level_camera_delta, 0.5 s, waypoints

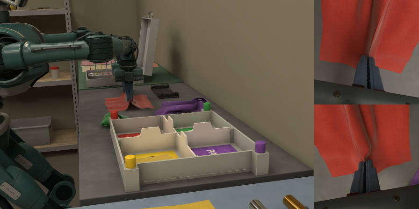R -124 356 1487, 0 100 2, 99 0 17, 2. L -156 358 1663, -1 100 1, -99 -1 -17, 2. Base. Camera 401, -1 25 97, 100 4 0

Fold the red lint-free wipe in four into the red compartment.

R510454465500498500501 L507453466500498500501 B500500500
